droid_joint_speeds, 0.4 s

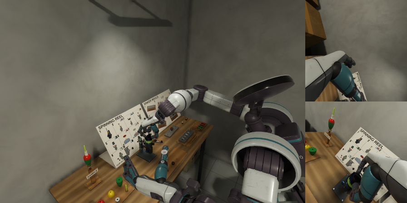R joints 131 16 -85 105 62 -83 73, 706 191 167, 0 1 -100, 96 30 0, 22, tips 24 28 134, 26 85 135, 9 56 79. L joints 29 43 74 134 89 -75 100, 450 531 409, 68 -72 12, -72 -65 24, 119, tips 21 14 152, 30 -130 154, 6 -130 154. Torso joints 293. Base. Camera 170 866 817, 54 -73 -41, -81 -58 -3

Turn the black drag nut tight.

[0.01, 0.00, 0.01, 0.00, 0.02, -0.01, -0.01, 0.83, 0.000, 0.006, 0.001, -0.003, 0.001, 0.000, 0.000, -0.002, 0.028, 0.00, 0.00, 0.00, 0.00, 0.00, 0.00, 0.00, 0.00, 0.000, 0.000, 0.000, 0.000, 0.000, 0.000, 0.000, 0.000, 0.000, 0.000, 0.000, 0.000, 0.000]
